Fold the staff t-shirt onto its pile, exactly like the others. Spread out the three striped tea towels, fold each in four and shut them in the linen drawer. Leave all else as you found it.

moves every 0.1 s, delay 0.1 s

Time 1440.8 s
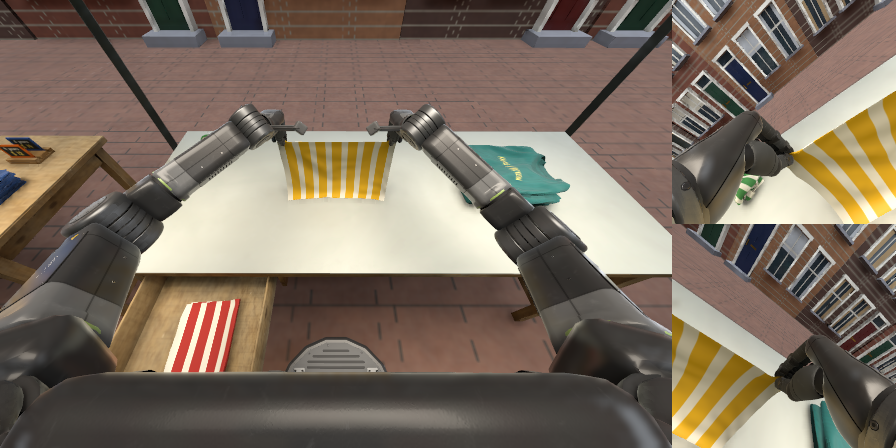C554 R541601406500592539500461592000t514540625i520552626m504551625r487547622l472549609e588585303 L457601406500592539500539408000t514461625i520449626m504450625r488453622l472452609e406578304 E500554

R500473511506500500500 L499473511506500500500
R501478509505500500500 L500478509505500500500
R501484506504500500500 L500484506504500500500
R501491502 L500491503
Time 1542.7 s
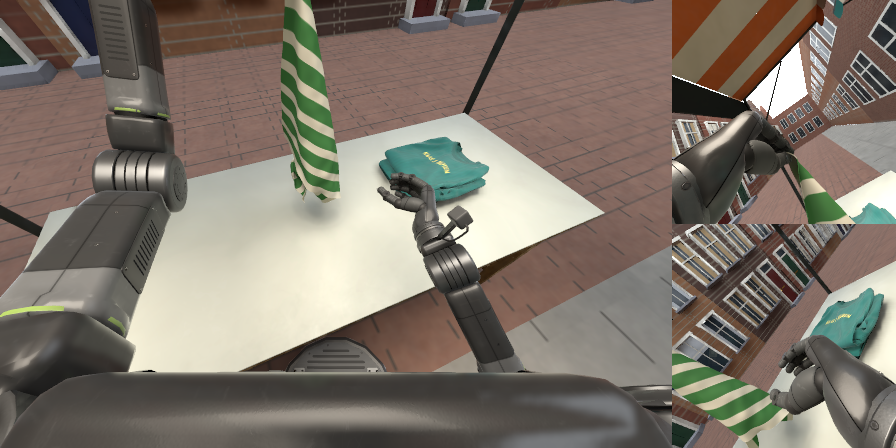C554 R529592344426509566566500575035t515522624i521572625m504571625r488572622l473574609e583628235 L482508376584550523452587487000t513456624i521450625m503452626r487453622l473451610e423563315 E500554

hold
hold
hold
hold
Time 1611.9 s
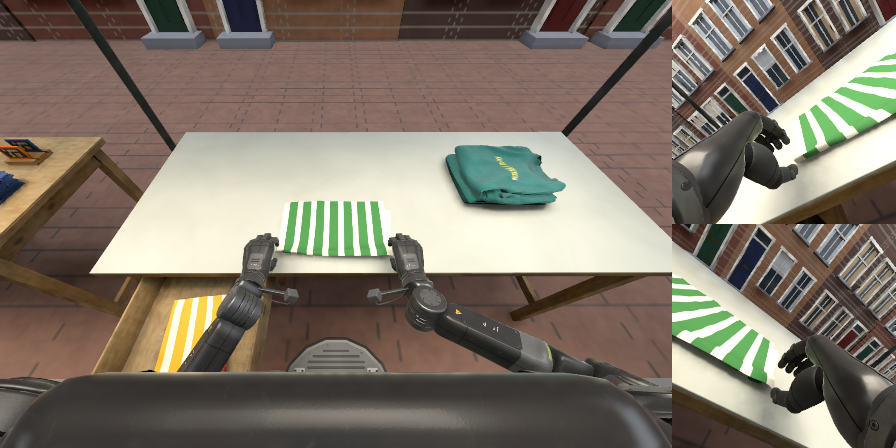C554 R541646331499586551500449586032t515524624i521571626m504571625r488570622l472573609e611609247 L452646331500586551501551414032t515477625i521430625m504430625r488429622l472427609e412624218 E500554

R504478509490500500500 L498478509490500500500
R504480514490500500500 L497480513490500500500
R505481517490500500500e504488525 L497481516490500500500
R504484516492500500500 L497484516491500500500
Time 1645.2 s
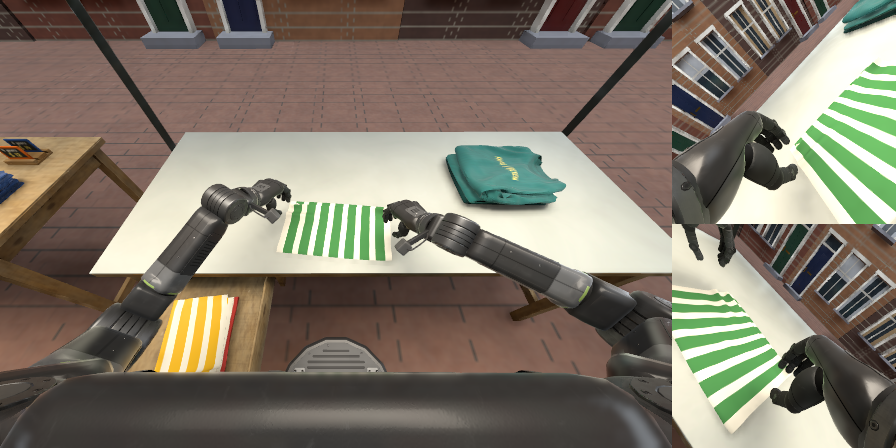C554 R539635348490597524465474590033t515523625i521570625m504571625r488571622l473573610e616595269 L457634365510597524464526410032t515477624i521430625m504430625r487429621l473427609e403614270 E500554

R500511534496514499500 L504512521497490501500
R500511534496514499500 L504512520496490501500
R500510533497514499500 L505512519496490501500
R500510533497514499500e474507523 L504511519497491501500
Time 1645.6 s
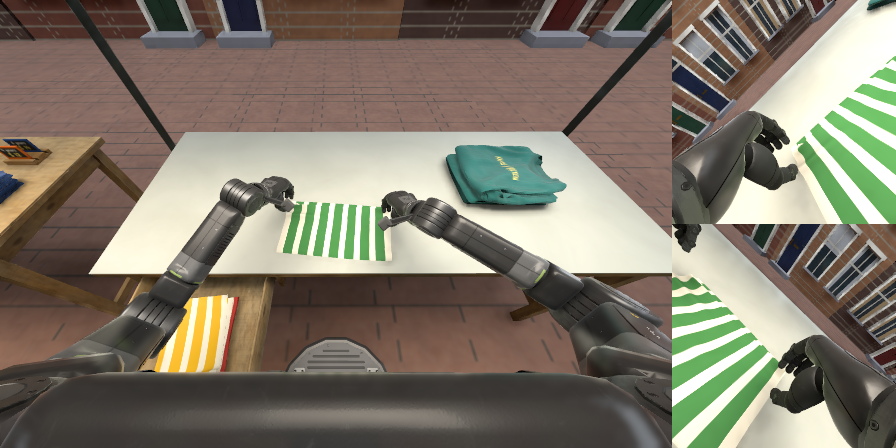C554 R539640360495598520481480596033t515523625i521570625m504571625r488571622l473573610e607600276 L458639372506598520475521405032t515477624i521430625m504430625r487429621l473427609e410616274 E500554

R501510533497514499500 L504511519497491501500
R501509532497513499500 L504511519497490501500
R500508525498511499500 L503508516498492501500
R500505518499508500500 L502506511499495501500
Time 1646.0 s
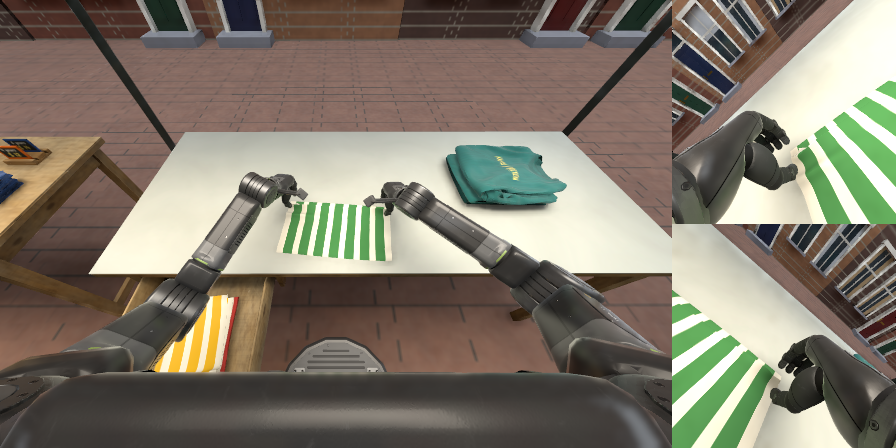C554 R540645375500599514502486599033t515523625i521570625m504571625r488571622l473573610e593602287 L460645381502599514489515402032t515477624i521430625m504430625r487429621l473427609e421615282 E500554

R500502509500504500500 L501502505499497501500
hold
hold
hold
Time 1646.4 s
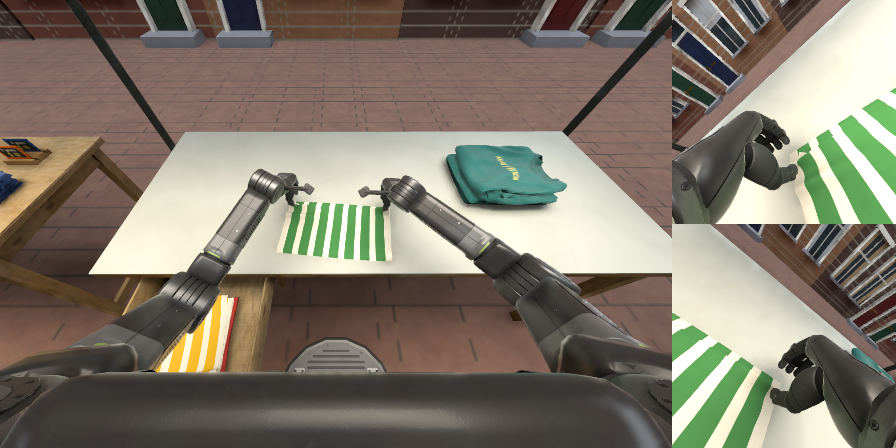C554 R540646379501599514507486599033t515523625i521570625m504571625r488571622l473573610e591603288 L461646384501599513493513401032t515477624i521430625m504430625r487429621l473427609e423615284 E500554

hold
R500509500 L499509500
R501519501 L499519500
R501524501 L500524500
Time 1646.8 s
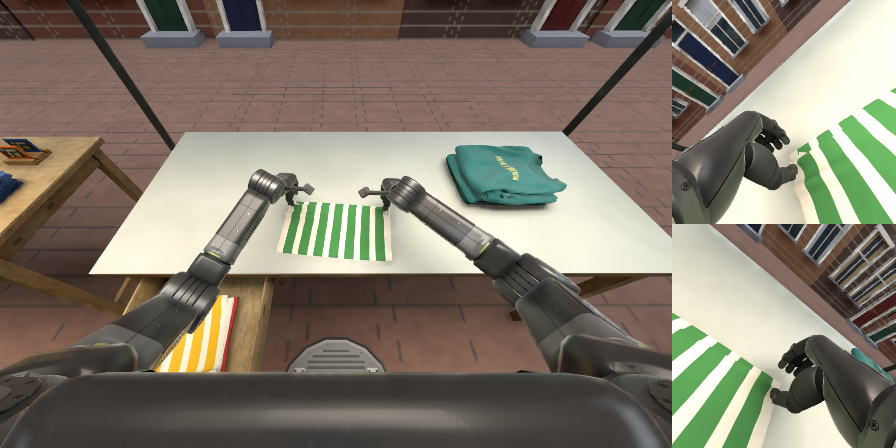C554 R540649379501599514507486599033t515523625i521570625m504571625r488571622l473573610e590604288 L460649384501599513493513401032t515477624i521430625m504430625r487429621l473427609e424615283 E500554

R501521500 L500521501
R500513499 L500513500
L500504499
hold
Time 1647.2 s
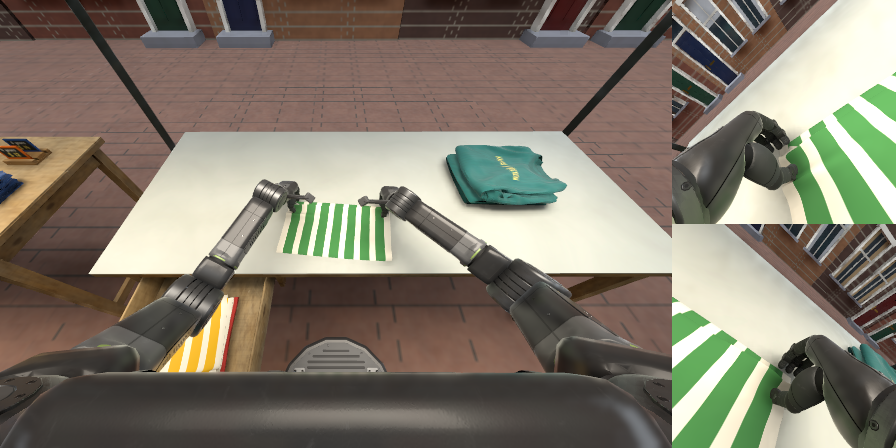C554 R541656379501599514507486599033t515523625i521570625m504571625r488571622l473573610e588606286 L460656384501599513493513401032t515477624i521430625m504430625r487429621l473427609e425616282 E500554

R500499499
hold
Rt500505500i500496500m500495500r500494500l500496500 Lt500496500i500505500m500505500r500504500l500505500
hold
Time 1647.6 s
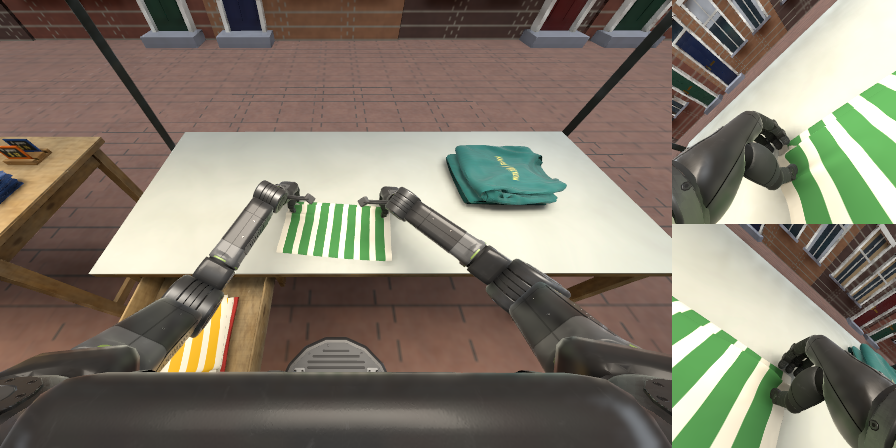C554 R541657379501599514507486599033t515523625i521570625m504571626r488571622l473573610e588606287 L460657384501599513493513401032t515477624i521430625m504430625r487430621l473427609e425616282 E500554

Rt500505500i500496500m500494500r500494500l500495500 Lt500496500i500505500m500505500r500504500l500505500
Rt500505500i500496500m500494500r500494500l500495500 Lt500496500i500505500m500505500r500504500l500505500
Rt500505500i500496500m500494500r500494500l500494500 Li500505500m500505500r500504500
Rt500505500i500496500m500494500r500494500l500494500 Lt500497500i500505500m500505500r500504500l500504500
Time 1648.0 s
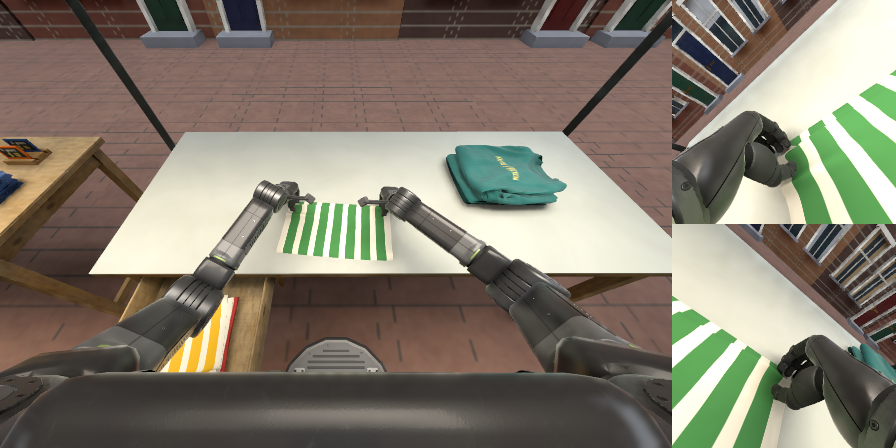C554 R541657379501599514507486599019t515530625i521565625m504563626r488562622l472566610e588606286 L461656384501599513493513401020t515471624i521437625m504437625r487435621l473434609e425616282 E500554

Rt500505500i500496500m500494500r500494500l500494500 Lt500496500i500505500m500505500r500504500l500504500
Rt500505500i500496500m500494500r500494500l500494500 Li500505500m500505500r500504500l500504500
Rt500505500i500495500m500494500r500494499l500494500 Lt500496500i500505500m500505500r500504500l500504500
Rt500505500i500495500m500494500r500494499l500494500 Lt499496500i500506500m500505500r500504500l500504500
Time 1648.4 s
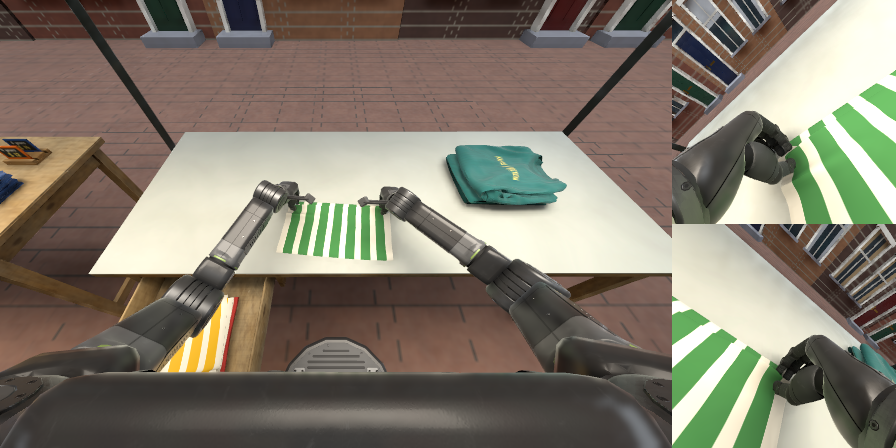C554 R541657379501599514507486599006t515536625i521559625m504554626r488553622l472557610e588606286 L461656384501599513493513401008t516467624i521444626m504444625r487441621l473439609e425616282 E500554

Rt500505500i500495500m500494500r500495500l500494500 Lt499496500i500506500m500505500r500504500l500504500
Rt500506499i500495500m500494499r500495500l500494499 Lt500496500i500506499m500505500r500504500l500504500
Rt500507499i500495500 Lt500495500i500506499m500506500r500504500l500504500
Rt500508499i500494499 Lt500494500i500505499m500506500r500505500l500504500
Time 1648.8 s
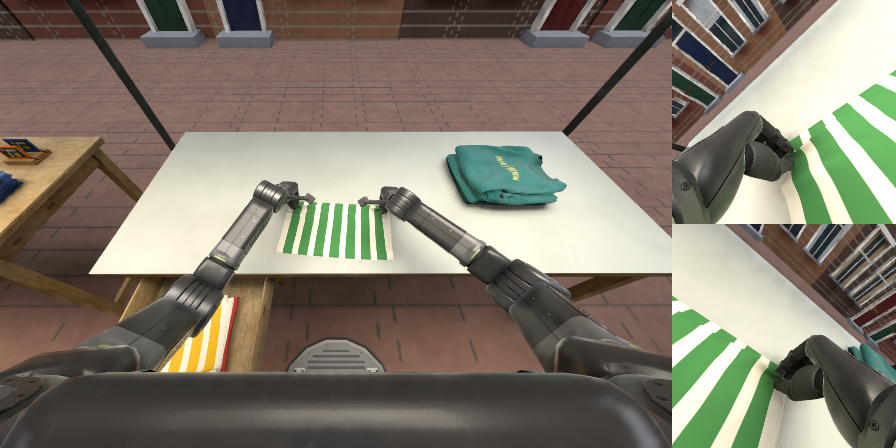C554 R541657379501599514507486599000t515539625i521554626m503550626r488547622l472550609e588606287 L461656384501599513493513401002t515465625i521448626m504449626r487446621l473445609e425616282 E500554

Rt500503499i500493499 Lt500496499i500503499m500503499r500506500l500506500
Rt500509497i500495498m501496498 Lt501483494i499510496m501507496r500506500l500505500
Rt501521492i499489496m501493497 Lt503471488i498516493m502510494
Rt503532486i498484493m501490495 Lt504463483i498519491m502512493
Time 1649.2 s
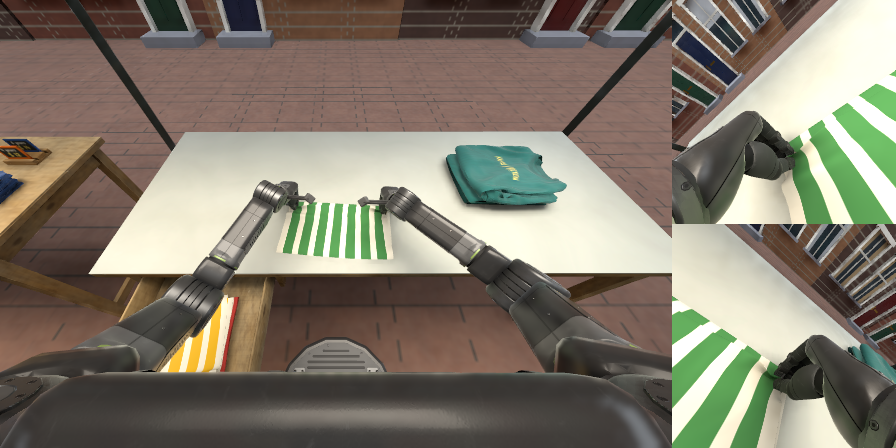C554 R541657380501599514507486599000t516538626i522552626m504549626r488547621l472550609e588606287 L460656384501599513493513401001t515466625i521451625m504449627r487452622l473450609e425616282 E500554

Rt503535483i498482492m501489494
hold
Ri498481491
hold
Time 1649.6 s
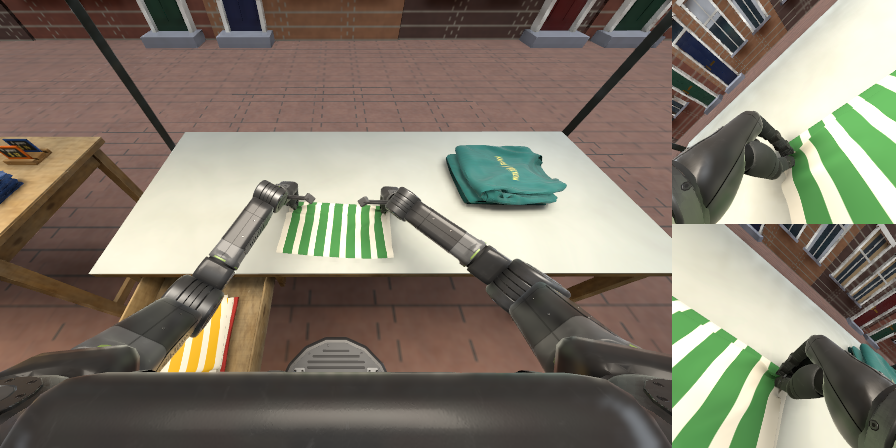C554 R541657380501599514507486599000t515541625i519554626m502548626r488547621l472550609e588606287 L461656384501599513493513401000t515464625i520450626m509449627r487453621l473451609e425616282 E500554

hold
hold
R500496496502500499500 L499496496503500500500
R500492493505500499500 L499493493505500500500
R500491489507500499500 L499492489508500499500
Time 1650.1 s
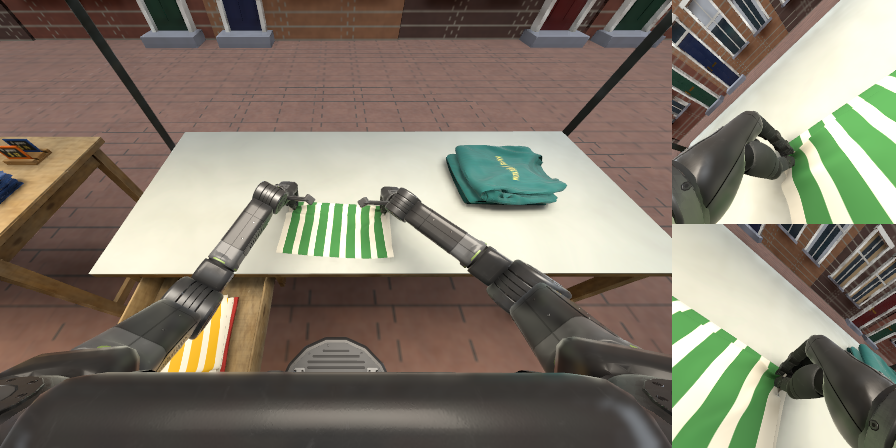C554 R540656379501599516507484598000t515541625i519554626m502548626r488547621l472550609e589606286 L460656383501599515493516401000t515464625i520450626m509449627r487453621l473451609e425616281 E500554

R500492486509500500500 L499492486509500499500
R499495484510500500500e510506484 L498495484510500499500
R499498483510500499500 L498497484510500499500
R498499483510500499500 L499499483510500499500
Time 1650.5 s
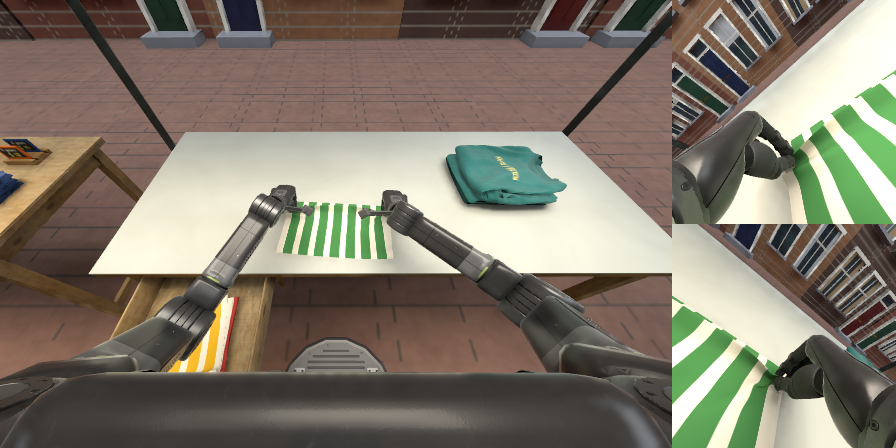C554 R541653374502596529507471596000t515541625i519554626m502548626r488547621l472550609e593608280 L460653379502596528493528404000t515464625i520449626m509449627r487453621l473451609e422621273 E500554

R499500483510500499500 L499500483510500499500
R499502483509500500500 L498503483509500500500e495509474
R499504483508500500500 L498504483508500500500
R499505486507500499500 L499505486507500499500
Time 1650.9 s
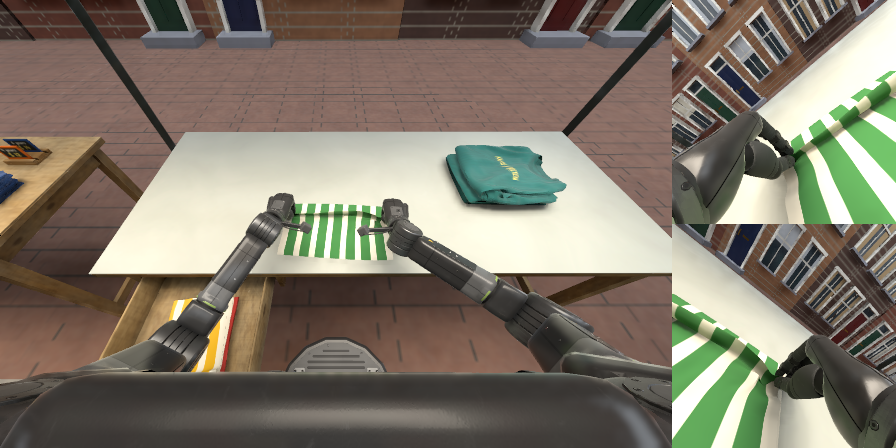C554 R540654368503591541506459591000t515541625i519553626m502548626r488547621l472550609e595612272 L459654373503591541493541409000t515464625i520449626m509449627r487453621l473451609e420625262 E500554

R499504490505500499500 L500504490505500499500
R499502495 L500502495
R499500499501500500500 L500501498501500500500
hold
